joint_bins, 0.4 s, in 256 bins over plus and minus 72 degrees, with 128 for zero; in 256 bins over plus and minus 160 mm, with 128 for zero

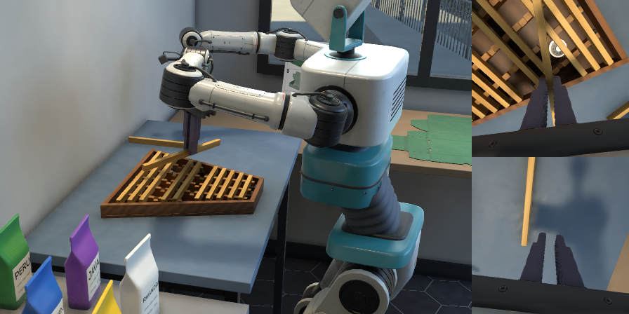R joints 91 27 -85 63 -92 95 24, 590 -210 924, 0 0 -100, 20 -98 0, 16. L joints 101 18 -97 92 -84 83 -37, 472 26 936, 9 -4 -100, 93 -36 9, 10. Torso joints 330. Base. Camera -285 1523 1617, 35 -85 -39, -92 -39 2

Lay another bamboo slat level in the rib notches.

128 128 128 128 128 128 128 32 127 140 125 125 133 133 155 0 128 128 128 128
